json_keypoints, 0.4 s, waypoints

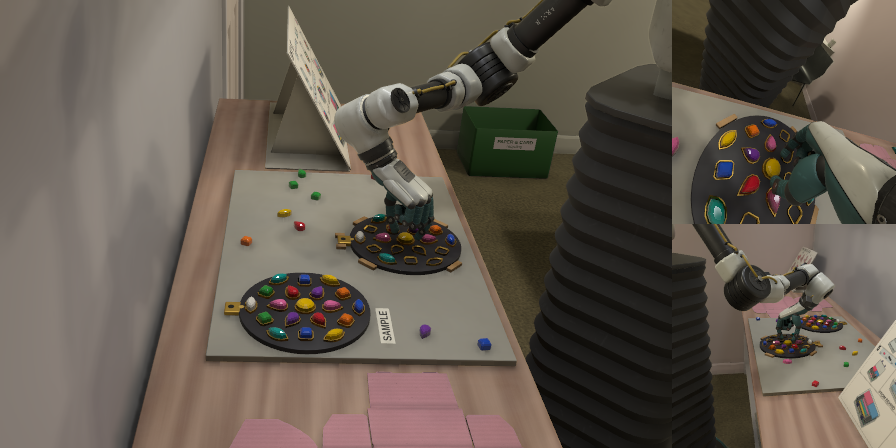R 313 -343 846, 0 0 -100, -27 96 0, 17, tips 15 25 124, 16 71 125, 6 44 73, -10 41 64, -21 40 58. Base. Camera 1304 328 1510, -67 -57 -49, -67 74 6
{"arm": {"points": [312.6, -343.2, 966.2, 317.6, -361.0, 846.2, 307.7, -325.4, 846.2], "thumb": [15.4, 25.4, 123.9], "index": [15.7, 71.1, 125.1], "middle": [6.2, 43.6, 72.9], "ring": [-9.9, 40.8, 64.4], "little": [-21.3, 39.7, 58.1]}, "base": [0.0, 0.0, 0.000]}

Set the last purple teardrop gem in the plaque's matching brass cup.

{"arm": {"points": [379.9, -280.6, 978.6, 385.4, -296.6, 858.6, 375.0, -264.1, 858.6], "thumb": [14.3, 25.5, 124.1], "index": [15.5, 68.4, 125.1], "middle": [6.3, 43.3, 74.6], "ring": [-9.9, 40.3, 66.4], "little": [-21.4, 39.3, 60.1]}}
